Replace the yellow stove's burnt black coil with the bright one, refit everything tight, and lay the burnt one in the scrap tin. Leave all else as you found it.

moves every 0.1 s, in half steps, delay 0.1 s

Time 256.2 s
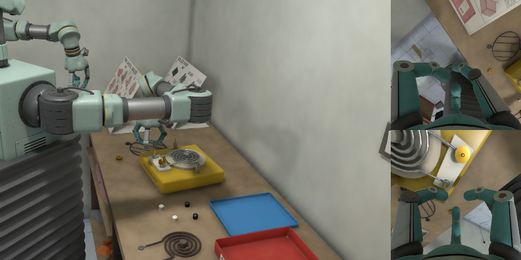C524 R466659572500600499421500438033t500476633i522512632m479513633e505593517 L391629639513597522595482523010t500499647i516491608m483491608e313574620

R433516553502386501500
R433516553502386501500
R434518556502386501500
R431526556502386501500
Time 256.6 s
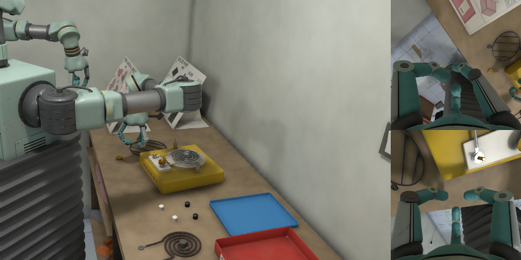C524 R453663583500600499483500402033t500476633i522512632m479513633e496591532 L391629639513597522595482523010t500499647i516491608m483491608e313574620

R432536555502388501500
R437554550500392500500
R446572542500402500500
R465574528502428501500
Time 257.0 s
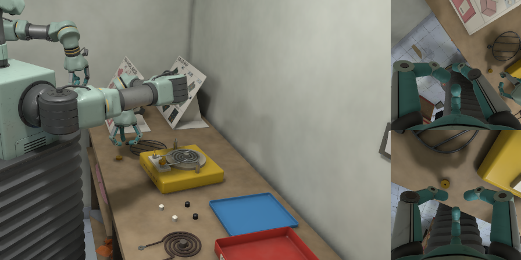C524 R442669592500600499544499410033t500476633i522512632m479513633e488592541 L391629639513597522595482523010t500499647i516491608m483491608e313574620

R484562511502456501500
R497536501502480501500
hold
hold
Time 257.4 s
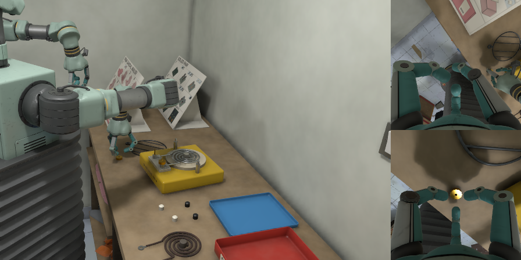C524 R438682596500600499572500431033t500476633i522512632m479513633e482599547 L391629639513597522595482523010t500499647i516491608m483491608e313574620

hold
R499498497
R499500497
R500512496
R501526494
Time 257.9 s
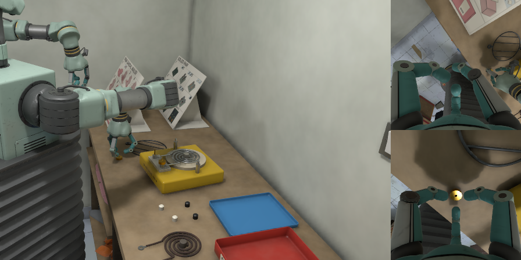C524 R438682596500600500572500431033t500476633i522512632m479513633e482600547 L391629639513597522595481523010t500499647i516491608m483491608e313574620

R500532493
R499528495
R499514497
hold
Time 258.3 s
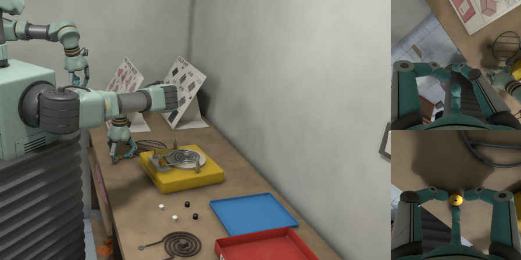C524 R438687596500600500572500431033t500476633i522512632m479513633e481603547 L391629639513597522595482523010t500499647i516491608m483491608e313574620

hold
hold
Rt500505500i496498500m505497500
hold
Ri496498500
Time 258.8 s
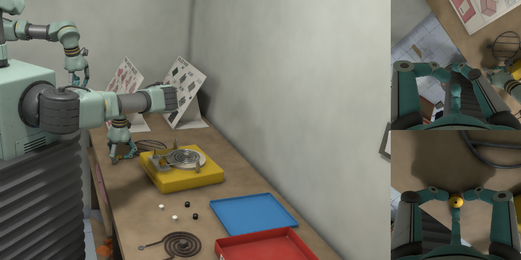C524 R438688596500600500572500431027t500479633i519511633m481511633e481603547 L391629639513597522595482523010t500499647i516491608m483491608e313574620

Rt500503500i496498500m505497500
Rt500503500i496498500m505497500
Rt500500499i498499499m502498498
Rt500503497i494497496m506496495
Rt500506495i490494493m510494492
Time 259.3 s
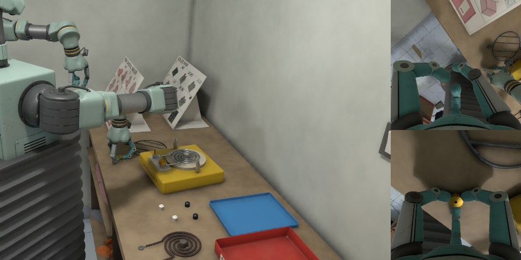C524 R438688596500600500572500431023t500481633i517510633m484509634e481603546 L391629639513597522595481523010t500499647i516491608m483491608e313574620

R503486495500492500500i490494493
R510466492500480500500
R526446483501454498500
R546436470500424500500
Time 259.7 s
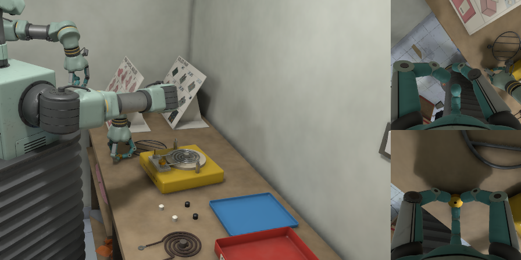C524 R439685595500600500577500437020t500481632i516509631m485509632e483599545 L391629639513597522595482523010t500499647i516491608m483491608e313574620

R560438459500398500500
R565444458499386502500
R562450460500384500500
R558454463500384500500
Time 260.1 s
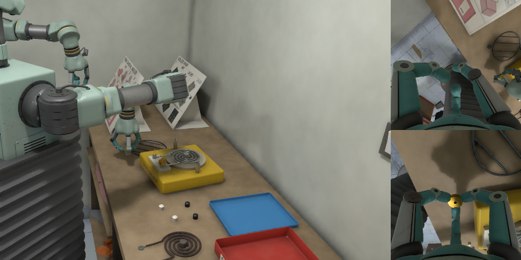C524 R449674589500600500600500495020t500481632i516509631m485509632e491587537 L391629639513597522595481523010t500499647i516491608m483491608e313574620

R555456463500384500500
R555456463500382500500
R557454464500382500500
R561450462498384499500
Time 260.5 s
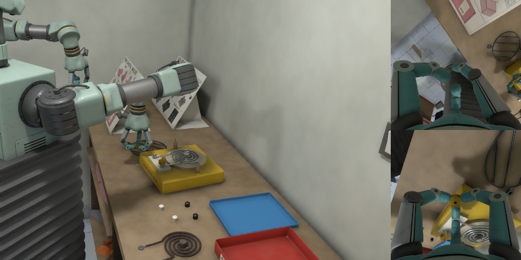C524 R460666582500600501577500564020t500481632i516509631m485509632e497577527 L391629639513597522595482523010t500499647i516491608m483491608e313574620

R564452460498390499500
R565456458498400499500
R552476464500424500500
R533504476500452500500
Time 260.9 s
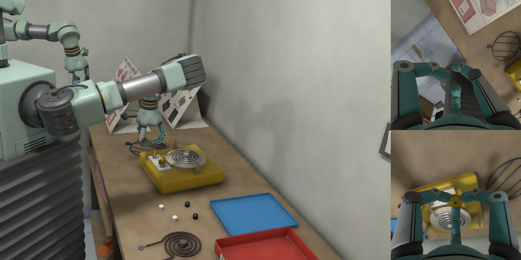C524 R471658575500600500521500598020t500481632i516509631m485509632e502570516 L391629639513597522595482523010t500499647i516491608m483491608e313574620

R514520488500478500500
R505518496498492499500
R500504500
hold
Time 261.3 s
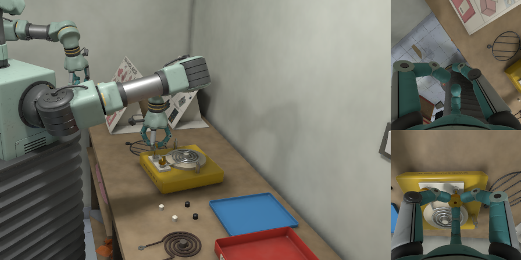C524 R475661573500600500505500600020t500481632i516509631m485509632e503572516 L391629639513597522595482523010t500499647i516491608m483491608e313574620

hold
hold
R500500500
R502502504
R503504502
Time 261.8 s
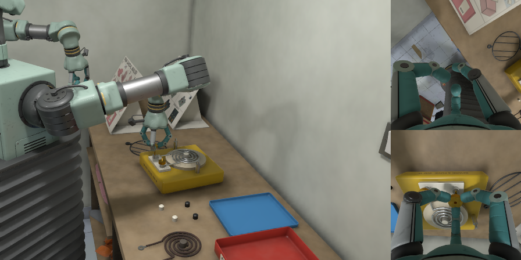C524 R475661573500600500506500600020t500481632i516509631m485509632e503572516 L391629639513597522595482523010t500499647i516491608m483491608e313574620

R500504500i492494494m508494494
R499506497
R498508496
R499510497
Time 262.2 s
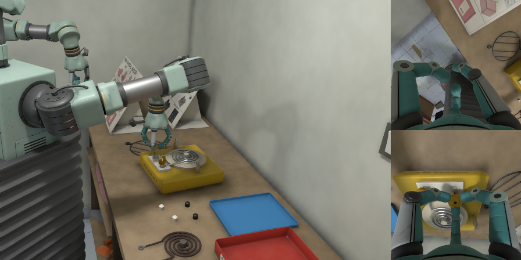C524 R475663574500600500506500600020t500481632i516508631m485508632e503573516 L391629639513597522595482523010t500499647i516491608m483491608e313574620

R499510497
R499510497
R498510499
R498510499
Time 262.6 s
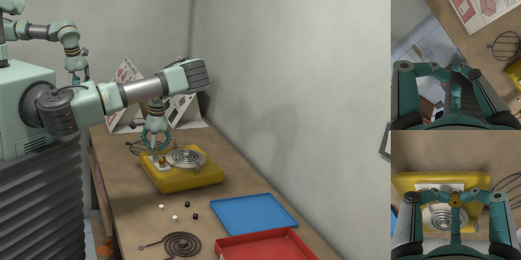C524 R475665574500600500506500600020t500481632i516508631m485508631e503574517 L391629639513597522595482523010t500499647i516491608m483491608e313574620

R498510499
R499510497
R499510497
R499506497
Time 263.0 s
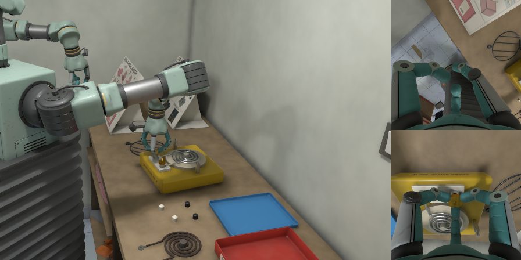C524 R475667574500600500506500600020t500481632i516508631m485508631e503576517 L391629639513597522595482523010t500499647i516491608m483491608e313574620

hold
hold
R499498497500514500500
R499498497500534500500
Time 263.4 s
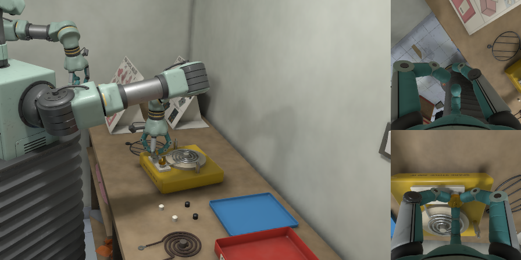C524 R475668574500600500508500600020t500481631i516508631m485508631e503576518 L391629639513597522595482523010t500499647i516491608m483491608e313574620

R499498497502558501500
R499498497502578501500
R499498497500602500500
R499498497500620500500
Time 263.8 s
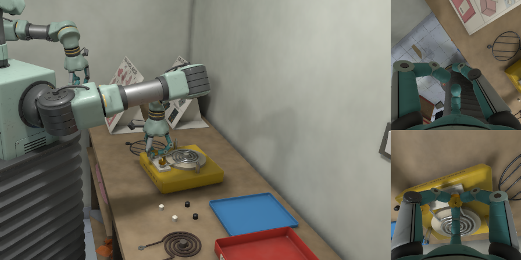C524 R475668574500600500551500586020t500481631i516508631m485508631e504578516 L391629639513597522595482523010t500499647i516491608m483491608e313574620

R499498497500634500500
R498498499501638498500t500507496i492495495m507493495
R498498499500640500500
R498498499500638500500
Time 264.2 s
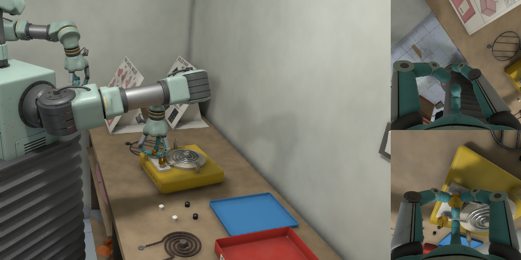C524 R475668573500600500598500517020t500481631i516508631m484508632e505582515 L391629639513597522595482523010t500499647i516491608m483491608e313574620

R498498499500638500500e501520503
R497498501501638498500
R497498501501638498500
R497498501501638498500
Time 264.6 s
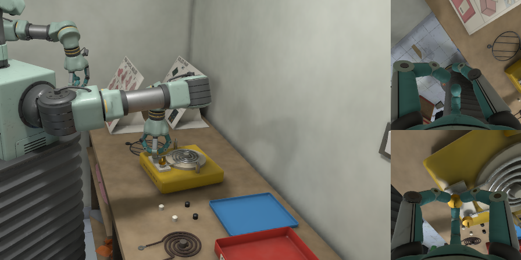C524 R475668573500600500576500435020t500481631i516508631m484508632e506586514 L391629639513597522595482523010t500499647i516491608m483491608e313575620

R499498502500638500500
R499498502500640500500
R499498502500640500500
R499498502501640498500
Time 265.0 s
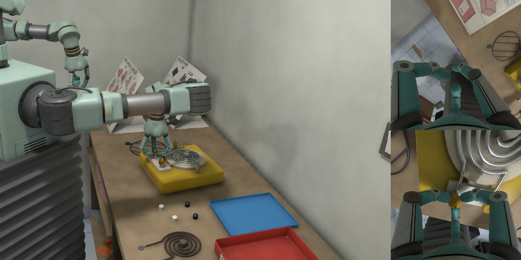C524 R475668573500600499498499400020t500481631i516509631m484508632e506590513 L391628639513597522595482523010t500499647i516491608m483491608e313574620

R499498502501638498500
R499498502501638498500
R501498503500638500500
R502498501500638500500e499522502
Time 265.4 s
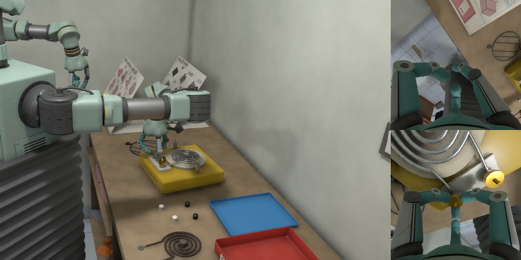C524 R475668573500600500422500437020t500481631i516509631m484508632e507596512 L391629639513597522595482523010t500499647i516491608m483491608e313575620

R502498501500638500500
R502498501501640498500
R502498501500640500500
R502498501500640500500
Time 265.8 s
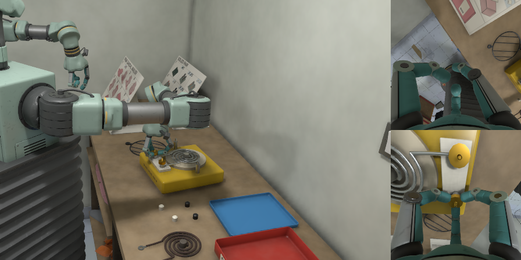C524 R475668574500600500402500520020t500481631i517508631m485508631e507600511 L391628639513597522595481523010t500499647i516491608m483491608e313575620

R501498498500638500500
R501498498501638498500
R501500498500638500500
R501500498500632500500
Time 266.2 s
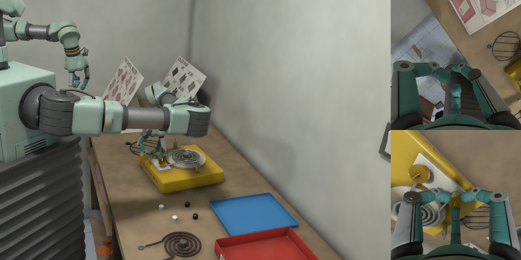C524 R475668574500600500444500583020t500481631i517508631m485508631e507605511 L391629639513597522595482523010t500499647i516491608m483491608e313575620

R501498498500590500500
R499498497500544500500
hold
hold
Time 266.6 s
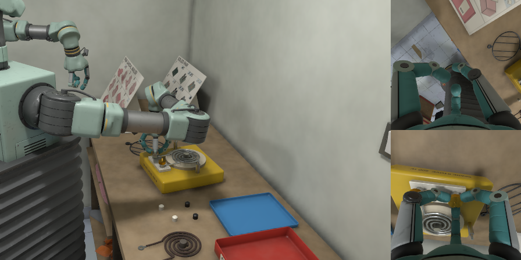C524 R475668574500600500492500600020t500481631i517508631m485508631e506610510 L391629639513597522595482523010t500499647i516491608m483491608e313575620

hold
R499498497500496500500t500503499i495498498m504496498
R499496497500484500500t500499500i499500500m501500500
R499496497500444500500t500498500i501501500m499501500
R499496497500400500500t500497500i503501500m498501500
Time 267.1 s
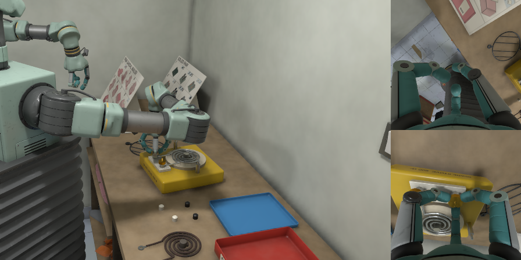C524 R475668574500600500485500599022t500480632i517509632m484509632e506609511 L391629639513597522595482523010t500499647i516491608m483491608e313575620

R499498497500372500500t500497499m497502499
R500496500500364500500t500498500
R498498499500362500500
R498496499500360500500
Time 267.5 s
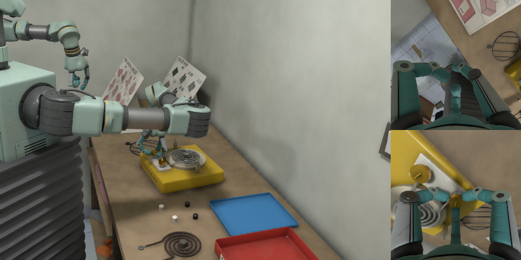C524 R475668574500600499420500560028t500477631i520510632m481510631e507603511 L391629639513597522595482523010t500499647i516491608m483491608e313575620

R499498497502360501500
R499496497502360501500i500501500m499501501
R499498497500362500500t500500501
R498496499500362500500i501501501m499501501
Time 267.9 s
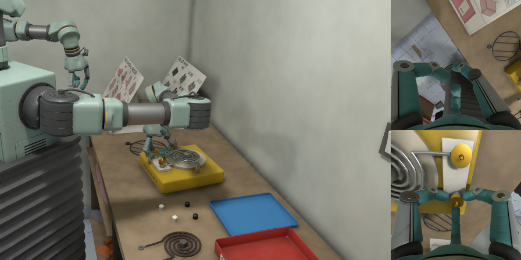C524 R475668574500600500403500475029t500477632i520510632m481511632e507597511 L391629639513597522595482523010t500499647i516491608m483491608e313575620

R498498499500362500500i501501501
R499498497500362500500
R499498497500362500500m499500500
R498496499500360500500
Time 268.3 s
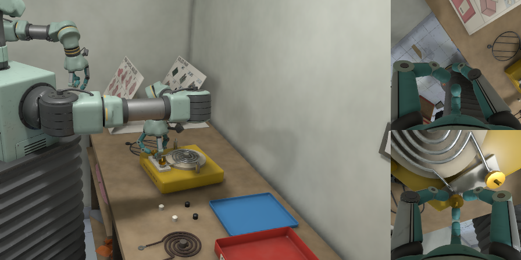C524 R475668574500600500457500410030t500476632i520511633m480512632e507593513 L391629639513597522595482523010t500499647i516491608m483491608e313575620

R498496499500360500500i500501500e495468509
R498496499500360500500
R499498497500362500500
R499496497500362500500
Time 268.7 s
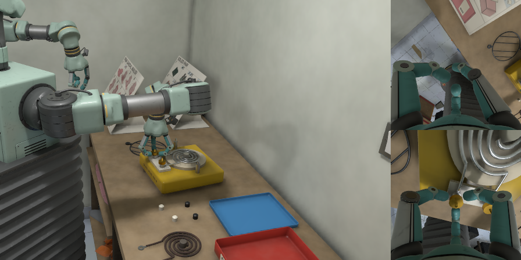C524 R475668574500600499543499410031t500476633i520512633m479512632e506587514 L391629639513597522595482523010t500499647i516491608m483491608e313575620

R499498497500362500500
R498498499502362501500
R498498499500362500500
R499498497500360500500
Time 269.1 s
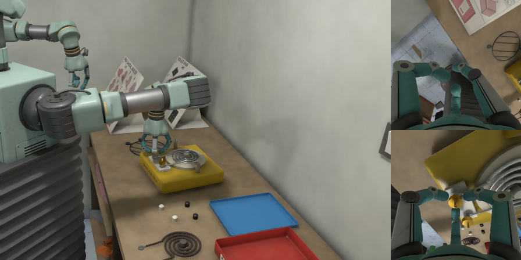C524 R475668574500600500594500465031t500476633i520512633m479512632e505584515 L391628639513597522595482523010t500499647i516491608m483491608e313575620

R499496497500360500500
R499496497500362500500
R499498497500362500500
R498498499500362500500
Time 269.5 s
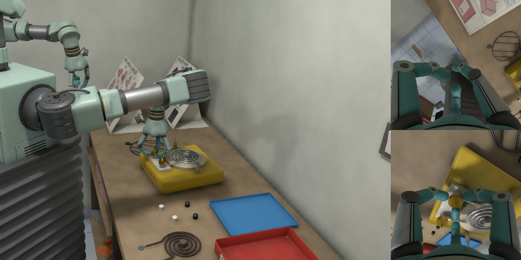C524 R475668574500600500581500559031t500476633i520512633m479512632e504580516 L391629639513597522595482523010t500499647i516491608m483491608e313575620

R501498498500360500500
R500496500500368500500
R499496497500410500500e493486512
R498498499500456500500
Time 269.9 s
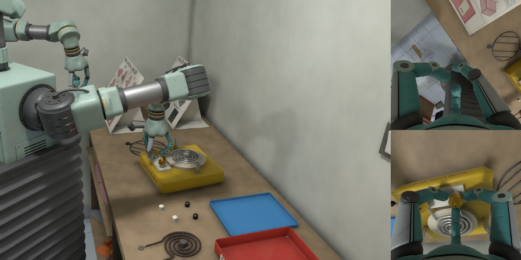C524 R475668574500600500508500600031t500476633i520512633m479512632e503577517 L391629639513597522595482523010t500499647i516491608m483491608e313575620

hold
hold
R499498497
R499496497500502500500t500504500i496498500m503498500
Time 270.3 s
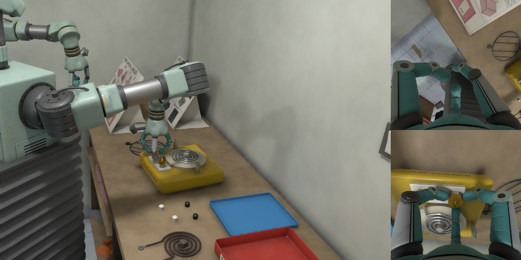C524 R475668574500600500498500600031t500476633i520512633m479512632e503576517 L391629639513597522595482523010t500499647i516491608m483491608e313575620

R499496497500506500500t500505500i496497500m504498500
R499498497500510500500i496497500
R499498497500522500500t500499500i496497500m504498500
R498498499500538500500i499500500m504498500
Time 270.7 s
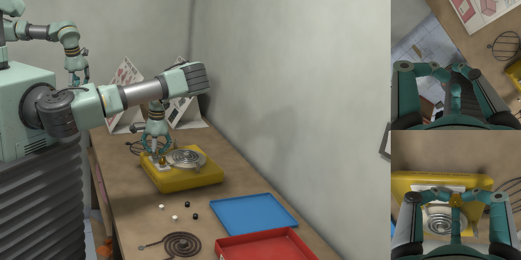C524 R475668574500600500504500600023t500480633i517510633m483510632e503577517 L391629639513597522595482523010t500499647i516491608m483491608e313575620

R498498499500574500500t500500499i499499499m501500500
R499500497500606500500t500504498i495498497m504498498
R498500496500628500500t500507496i492496494m506496495
R498498499501634498500t500507497m506495495
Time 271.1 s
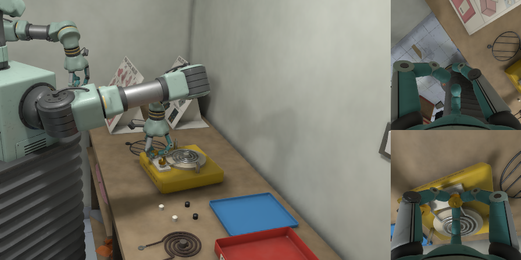C524 R475668574500600500550500587022t500479632i516509633m484510633e503578516 L391629639513597522595482523010t500499647i516491608m483491608e313575620

R498498499500636500500t500507497i491496495m507494495
R498496499500636500500i491495494m508494494
R498496499500636500500t500507496i491495494
R498496499501636498500m509493493
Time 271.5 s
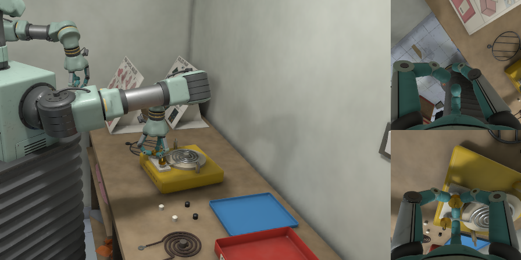C524 R475668573500600500598500519021t500481632i515509632m484509632e505582515 L391629639513597522595482523010t500499647i516491608m483491608e313575620

R498496499501636498500
R498496499500636500500
R498496499500636500500
R498496499500636500500
